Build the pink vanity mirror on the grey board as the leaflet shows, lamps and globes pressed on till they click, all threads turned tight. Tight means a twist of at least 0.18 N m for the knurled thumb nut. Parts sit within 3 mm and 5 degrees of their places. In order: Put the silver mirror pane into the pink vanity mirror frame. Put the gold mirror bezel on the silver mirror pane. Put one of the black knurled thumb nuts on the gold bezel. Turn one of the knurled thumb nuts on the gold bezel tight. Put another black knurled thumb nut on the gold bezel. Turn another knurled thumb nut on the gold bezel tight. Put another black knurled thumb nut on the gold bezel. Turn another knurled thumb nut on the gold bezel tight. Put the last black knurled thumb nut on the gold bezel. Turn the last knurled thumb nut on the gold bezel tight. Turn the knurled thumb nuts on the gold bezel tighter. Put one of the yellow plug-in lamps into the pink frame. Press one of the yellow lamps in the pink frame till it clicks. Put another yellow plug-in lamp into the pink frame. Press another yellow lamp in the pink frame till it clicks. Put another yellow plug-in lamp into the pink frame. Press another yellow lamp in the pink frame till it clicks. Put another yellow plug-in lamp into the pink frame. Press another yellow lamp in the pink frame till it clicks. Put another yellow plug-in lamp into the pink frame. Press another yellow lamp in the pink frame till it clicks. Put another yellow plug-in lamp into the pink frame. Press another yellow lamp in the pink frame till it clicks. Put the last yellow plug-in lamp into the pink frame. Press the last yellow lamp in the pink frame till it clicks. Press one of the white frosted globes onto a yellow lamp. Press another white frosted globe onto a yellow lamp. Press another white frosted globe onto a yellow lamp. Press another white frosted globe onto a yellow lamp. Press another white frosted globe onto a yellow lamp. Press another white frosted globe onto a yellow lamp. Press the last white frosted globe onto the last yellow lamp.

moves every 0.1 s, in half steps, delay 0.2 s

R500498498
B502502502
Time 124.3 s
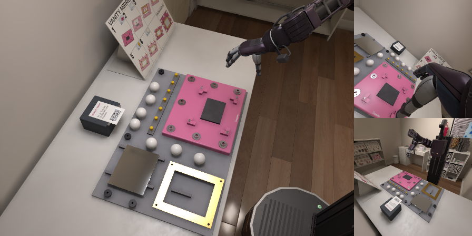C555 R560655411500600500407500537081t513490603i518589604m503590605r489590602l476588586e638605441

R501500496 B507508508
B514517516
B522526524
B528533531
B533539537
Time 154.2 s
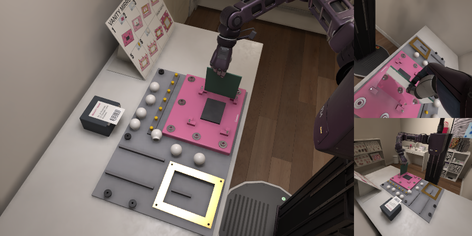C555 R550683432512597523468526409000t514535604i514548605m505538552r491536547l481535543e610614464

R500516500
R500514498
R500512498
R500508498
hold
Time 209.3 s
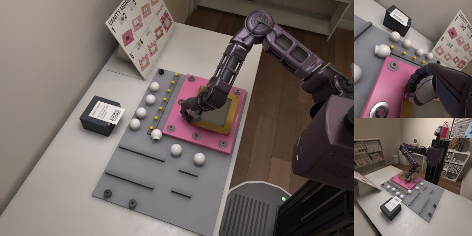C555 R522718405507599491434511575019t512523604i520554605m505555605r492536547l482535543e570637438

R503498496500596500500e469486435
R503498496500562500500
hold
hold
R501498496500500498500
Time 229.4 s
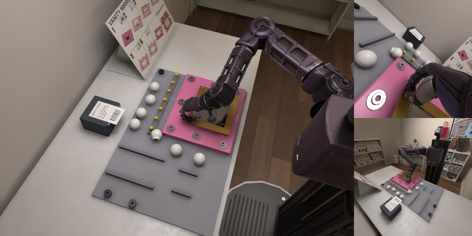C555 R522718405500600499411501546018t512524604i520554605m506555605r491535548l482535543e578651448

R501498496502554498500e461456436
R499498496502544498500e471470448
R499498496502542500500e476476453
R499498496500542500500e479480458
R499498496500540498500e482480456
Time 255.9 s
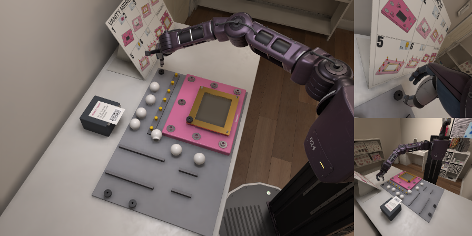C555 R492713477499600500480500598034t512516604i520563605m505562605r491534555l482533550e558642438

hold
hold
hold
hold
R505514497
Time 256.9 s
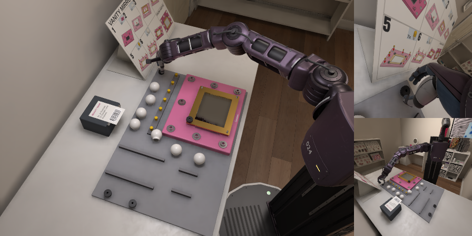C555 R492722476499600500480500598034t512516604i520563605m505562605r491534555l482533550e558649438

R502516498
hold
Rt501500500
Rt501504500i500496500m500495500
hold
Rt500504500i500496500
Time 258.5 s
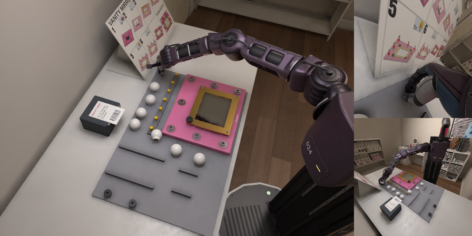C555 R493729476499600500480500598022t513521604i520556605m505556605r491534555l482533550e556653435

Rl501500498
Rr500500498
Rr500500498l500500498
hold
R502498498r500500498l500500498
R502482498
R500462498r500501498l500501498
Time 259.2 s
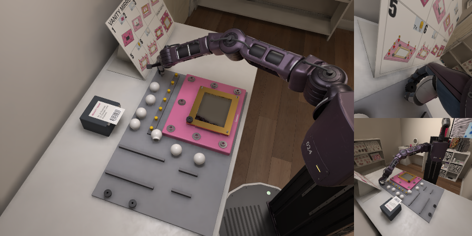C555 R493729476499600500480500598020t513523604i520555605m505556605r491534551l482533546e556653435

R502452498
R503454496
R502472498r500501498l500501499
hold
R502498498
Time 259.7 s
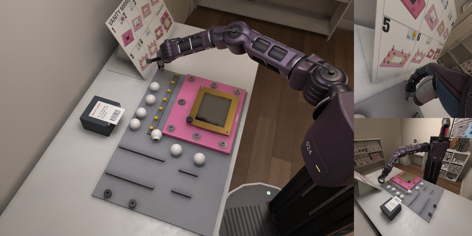C555 R493721476499600500480500598020t513523604i520555605m506556605r492535549l482534544e559648439

hold
hold
hold
R502488498e494486497
R502472498t502511497i498493498r500501500e494470497
R501456496e496458497
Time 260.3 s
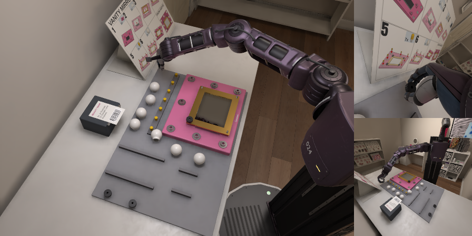C555 R493720476499600500480500598020t513523604i520555605m506556605r492535547l481535543e559647439

R503456496e498458498
R502464498t501507499i499495499m500496499e498466498
R502478498
hold
Rt500509498
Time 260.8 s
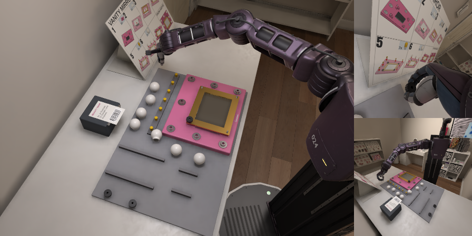C555 R493710476499600500480500598020t513523604i519555605m506555605r492536547l481535543e559637439

hold
hold
R502498498 B500500498
B500499489
B500498475
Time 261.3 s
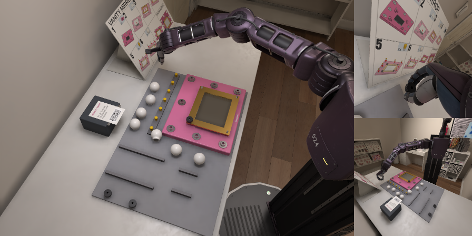C555 R493710476499600500480500598020t513522605i519555605m506555605r492536547l481535543e559637439

B499497459
B499496446
B499495437
B499494432
B499494430
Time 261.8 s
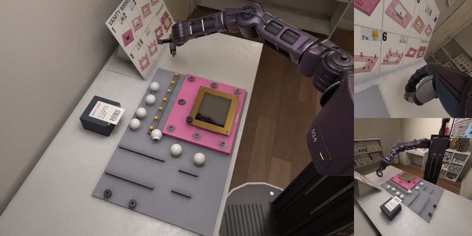C555 R509710492500600500491500600020t513522605i519554605m506555605r492536547l481535543e570637448

B499495433
B499496439
B500496450
B500497463
B500499479
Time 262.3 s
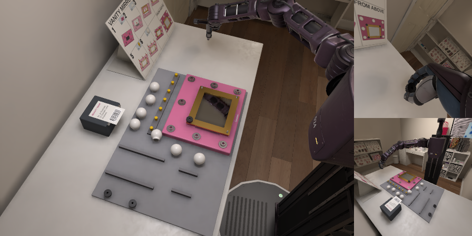C555 R550710521499600500516500599020t513522605i519554605m506555606r492536547l481535543e599637462

hold
hold
hold
hold
hold
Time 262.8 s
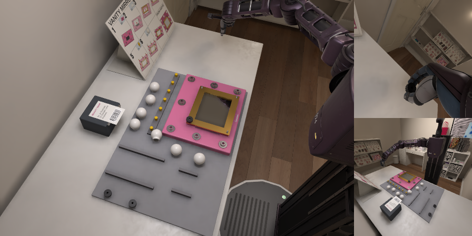C555 R563710526499600500523500597020t513522605i519554605m506555606r492536547l481535543e608637465

hold
hold
R499498484500492500500
R496498467500482500500
R495496450500474500500
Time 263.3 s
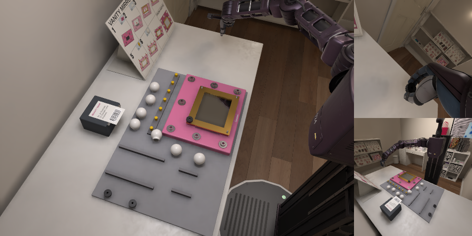C555 R563710526500600500522500597020t513522605i519554605m506555606r492536547l481535543e607637465

R491496441500468500500
R490498435500464500500
R488498433500462500500t501511497i500496498
R490498433500462500500t501512497i500495498m499495498
R490498433498462500500
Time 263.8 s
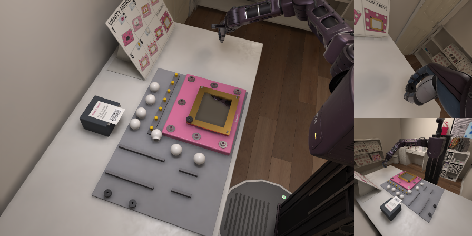C555 R561709512500600501495499600020t513522605i519554605m506555606r492536547l481535543e618633467

R490498433498462500500
R490498431500462502500
R494498432500464502500
R496500432498464500500
R501500429498462500500
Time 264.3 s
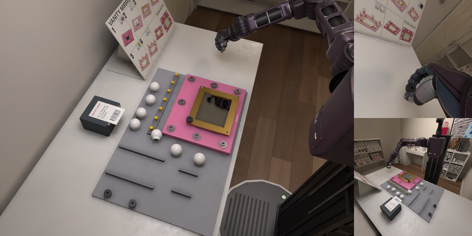C555 R558709495499600501461499592019t513523604i520554605m505555605r492536547l481535543e627633468

R505500428500462500500
R512498425500462500500
R516498424498462500500
R520500424498462500500
R524500423500462500500
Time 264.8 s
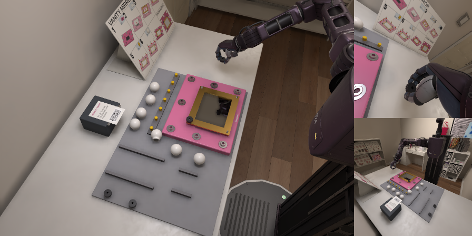C555 R559709476499600500432499573019t513523604i520554605m505555605r492536547l481535543e634633467

R527500422500464500500
R527500422500462500500
R525500421498462498500
R525500421498462498500
R525500421498464500500
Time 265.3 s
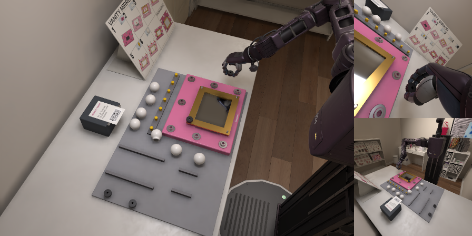C555 R566709456499600501411499546019t513523604i520554605m505555605r492536547l481535543e643633466

R524500427500466500500
R519500441500470500500
R512500457500478500500
R506500477
R502500490
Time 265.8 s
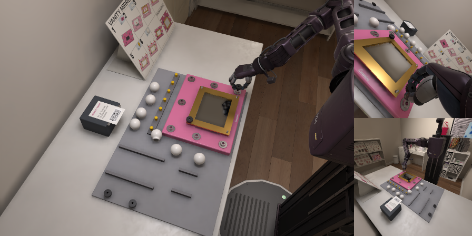C555 R572709438499600501401499517019t513523604i520554605m505555605r492536547l481535543e646634465

R500500498498500500500
hold
hold
R498500498
hold
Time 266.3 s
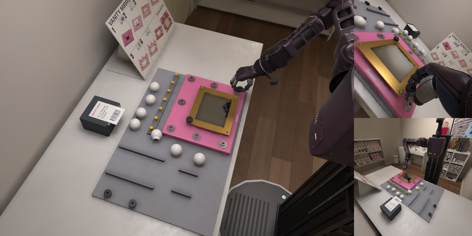C555 R573709436500600500401500514019t513523604i520554605m505555605r492536547l481535543e646634465

R498510498
R497528495
R495536493
R497530495
R498522498
R501520496
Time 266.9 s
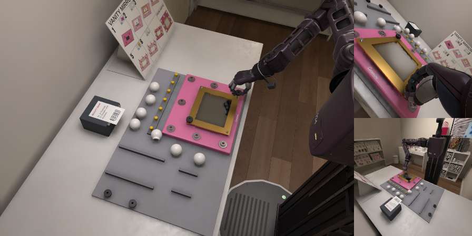C555 R572715436500600500401500514019t513523604i520554605m505555605r492536547l481535543e643635466

R500514498
R500506498
hold
Rt499512497i499494499m501495499
hold
R498500500500518500500
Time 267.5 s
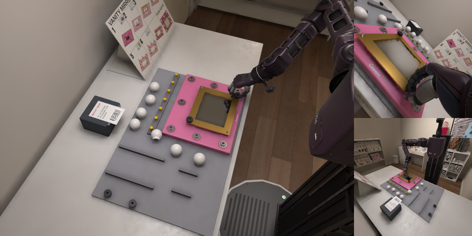C555 R572718435500600500401500514019t513523604i520554605m505555605r492536547l481535543e640636466

R498500500500550498500
R498502500500574498500t500510497i499495498m499495498
R498502500502582500500t502508498i499496499m499496499
R500500500502566500500t503510497i499496498m499495498
R500500500502532500500t503512497
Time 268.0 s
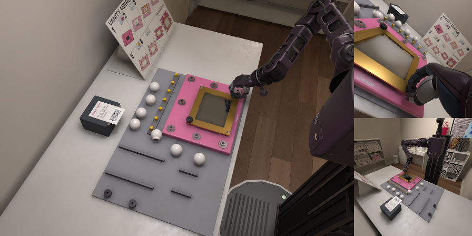C555 R572718435500600499414500551019t511523604i520554605m506556606r492536547l481535543e634639467

Ri499495498m500495498
hold
R500500498500500498500
hold
hold
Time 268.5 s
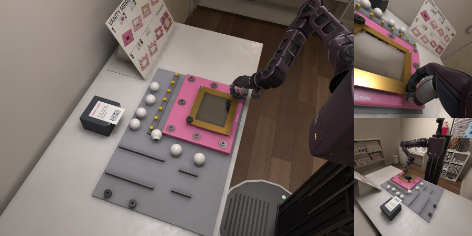C555 R572718436500600500427499568019t512523604i520554605m505555605r492536547l481535543e627642467

Rt501506499i499497500m500497500
R500498498t500499500i500499500m500499500
Rt500498500i500502500m500502500
R500500500500496500500t500497500i500503500m500503500
R500500498500478500500
R500498498498458500500m500502500
R500496498498448500500r500500501l500500501
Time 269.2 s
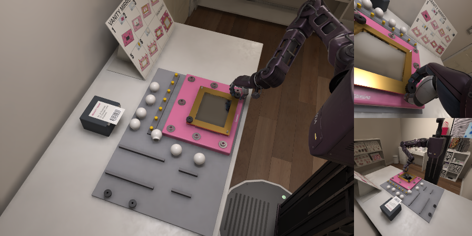C555 R572718436500600500425500566025t512520604i520557605m505558606r492536547l481535543e627642467

R500494498500442500500i500501500m500501499r500500503l500500503
R498496498500426498500i500502500r500499503l500499503
R498498498499412496500r500498505l501497503
R498498500498418498500l501498503
R498498500498430500500t501500500r500500503l501499503
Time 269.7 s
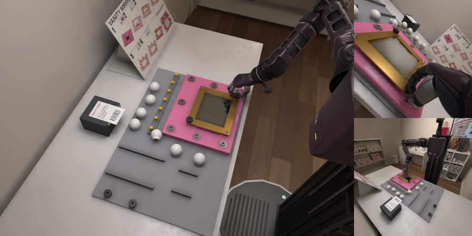C555 R572718435502600501401502516027t512519604i520559605m505560605r492535550l481534546e638637467

R498498500498440500500r500500502
R498498500500442500500r500500502
R498500498502442500500l500500501
R498500498502440498500l500500501
R499500496500440498500
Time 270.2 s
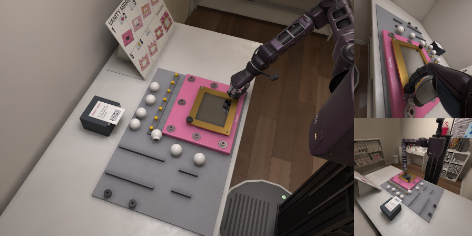C555 R572717436503600501410503456028t513519604i520559605m505560605r492534554l482533549e642635466

R499498496500432498500
R499500496502414498500
R499500496502396498500
R499498494500390498500
R499498494502390498500
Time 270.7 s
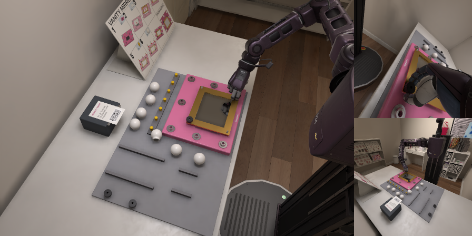C555 R572717436502600505456506410028t513519604i520559605m505560605r492534555l482533550e634635467

R501500496504390501500e422504494
R502500498504390501500e421498489
R502498500504390501500
R502500498504390501500e430486485
R502500498504390501500e430476483
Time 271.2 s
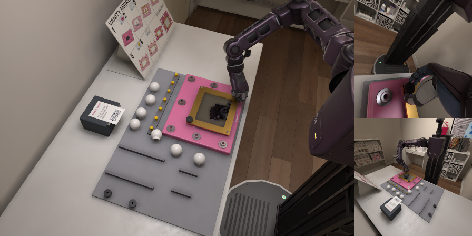C555 R572717435495600506553507415028t513519604i520559605m505560605r492534555l482533550e614637466

R500500500504390503500e431468479
R500500500504390503500e441468479
R502498500502406502500
R502498498502448500500
R502498498502484500500
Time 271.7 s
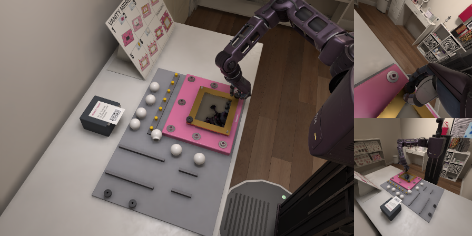C555 R572717435490599500599510498028t513519604i520559605m505560605r492534555l482533550e597631461

R500500498
Rt500505500i500496500m500495500
hold
Ri500496500
Ri500501500m500501500
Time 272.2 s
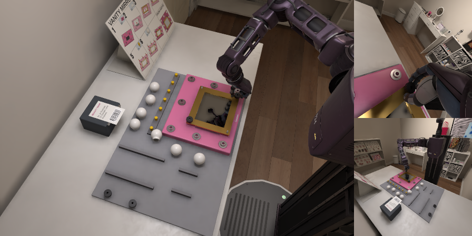C555 R572717436490599499599510512024t513521604i520558605m505558605r492534555l482533550e594631460

Rt500504499i500498499m500498499
Rt500508498i499496499m500496499r500500498l500500498
Rt501511497i499493499m499493498
Ri499493499r500500498l501500498
Rt501511497r500500498l501501498
R500498498m500494498r500500498
Rr500500498l500500498
Rr500500498l500500498
R500500498500516500500
R501500496500554500500r500500498l500500498e515502507
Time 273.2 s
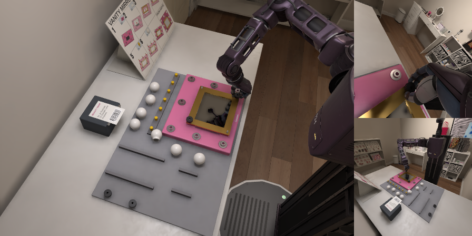C555 R572717436490599499599510512020t512524604i520557605m505556605r492534551l483534546e594631460

R501500496500586500500
R498500498500600500500r500500498l500501498
R498498498500604502500e553504520
R499498496500602502500
R499500496500602500500r499501499l500501500
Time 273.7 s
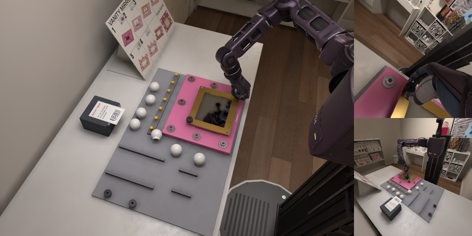C555 R572717436491599505587510451020t513524604i520557605m505556605r492534548l482534543e600632463

R499500496500602500500
R500500498500600500500
R498500498500600502500
R498500498500600502500m500496499r500501499
R498498498500602500500
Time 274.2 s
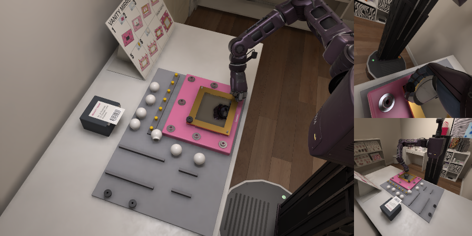C555 R572717436499599510512510401020t513524604i520556605m505555605r491535547l482535543e616634467

R498500498500600500500
R498500498500592500500
R498498498500584500500
R498500498500580500500
R500500498500578500500
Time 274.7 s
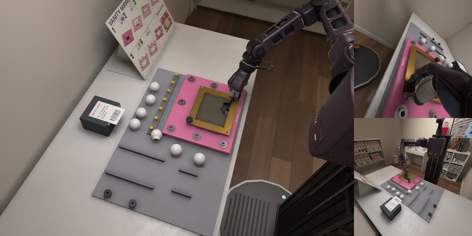C555 R572717436507599508431511428020t512523604i520556605m505555605r491536547l482535543e634634467

R500500498500578500500
R498500498500582500500t504512497m500495498
R498500498500584500500
R498500500500590500500
R498500500502596500500
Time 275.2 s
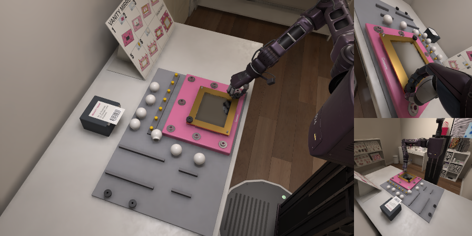C555 R572717436511599501401511492020t511523604i520556605m505555605r491536547l482535543e640635467

R498500498502574500500
R498500498502536500500
hold
hold
R498498498t504511497m500496499
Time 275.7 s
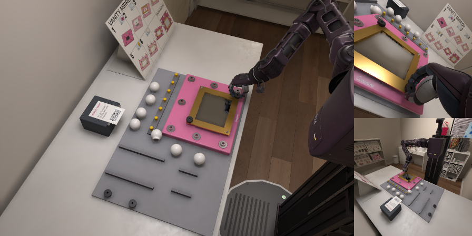C555 R572717436508600495412510547020t512523604i520556605m505555605r491536547l482535543e633639467

Rt502505499i500498499m500498499
Rt500499500i500501500m500501500
R498500498500492498500t500497500i500503500m500503500
R498500498500458498500t500497500i500504500m500503500
R498502500500422498500i500503500
R500500500500408500500
R502500500500410500500m500501500r500500501l500500501
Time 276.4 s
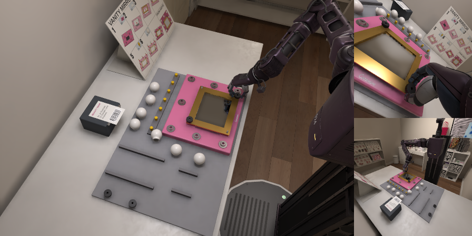C555 R572717435510599496407510536025t512520604i520558605m505558605r491536547l482535543e635638467

R500500498500414500500r500500503
R498500498500420500500t501499500r500499503l501498503
R498500498500422500500r500498505l500499503
R498500498500422500500r500499504l501498505
R498498498500420502500r500500503
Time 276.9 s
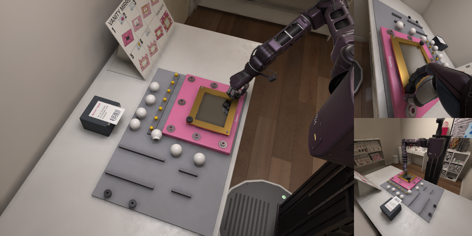C555 R572717436510599504409511459028t512519604i520560605m505560605r491535549l482535544e639635467

R501498496500414500500r500500502
R501500496500404500500r500500502
R501500496500398500500l500500501
R501500496500396500500
R501498496500396500500e430504495
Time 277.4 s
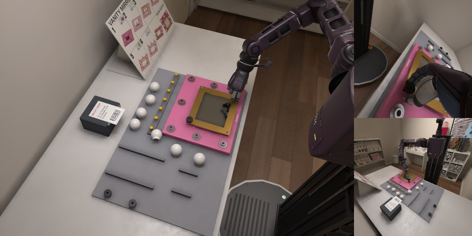C555 R572717436504599510463511408028t513519604i520560605m505560605r491534554l482533549e630636468

R500500498500398500500
R500500498500396500500e427496488
R502500498502396498500
R500498500502398500500e436492484
R502500500502396500500e434480482
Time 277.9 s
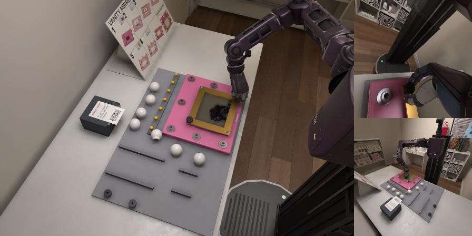C555 R572718435494600508553510416028t513519604i520560605m505560605r491534555l482533550e613637466

R502500500502396500500e437472480
R500498500502398500500e443468479
R500498500502416500500
R500498498502456500500
hold
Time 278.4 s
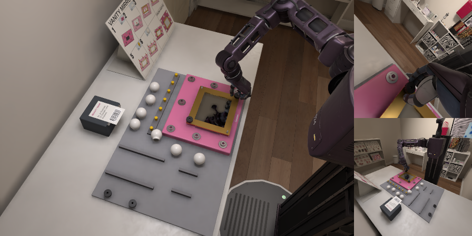C555 R572718436490599501598510484028t513519604i520560605m505560605r491534555l482533550e596631461

hold
Rt500505500i500495500m500495500
R500500498
Rt500505500i500495500m500495500
Rt500504500i499500500m500500499
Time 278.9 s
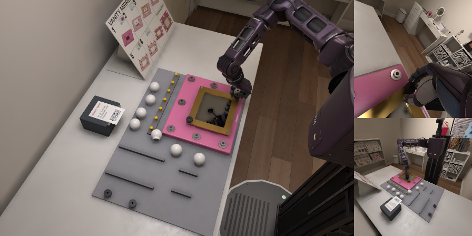C555 R572717436489599499599511513027t513519604i520559605m505559605r491534555l482533550e594630460

Rt500503499i499498499m500498499
Rt501508498i499496499m500496498r500500499l500500499
Rt501511497i499492498m500493498r500500498l501500498
hold
Rt501511497r500500498l501500498
R500498498r500500498l501500498
Rr500500498
Rr500500498l500500498
R500498498500518500500e502498502
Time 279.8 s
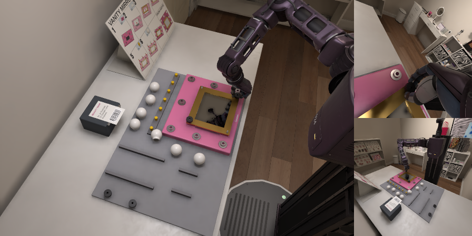C555 R572717436489599499599511513020t513524604i520556605m506555605r492534552l483533547e594630460

R498500498500558500500r500500498l500500498
R499500496500590500500
R499498496500602500500e543506518
R499498496500602500500r500501498l500501499
R499500496500602500500
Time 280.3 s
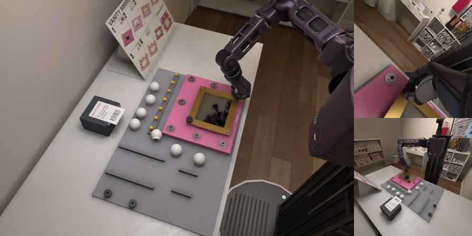C555 R572717436490599504594510467020t512524604i520556605m506556605r492534549l482533545e598631462

R499500496500602502500e576518520
R498498498500602502500
R498498498500602500500
R498500498500602500500
R498500498500602500500
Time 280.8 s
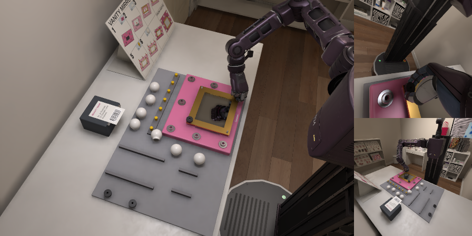C555 R572717436497599510528511405020t513523604i520556605m506555605r492535548l482534544e614634467

R498498498500602502500
R498500498500600502500
R498500498500592500500
R498498498500584500500
R500500498500580500500
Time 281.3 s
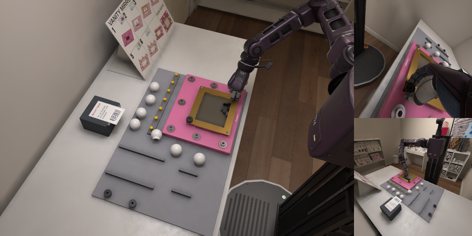C555 R572718436506599509442511420020t513523604i520555605m506555605r492535548l482534544e632635468

R500500498500576500500
R500500498500574500500
R500500500500580500500
R498500500500586500500
R498500500500592500500
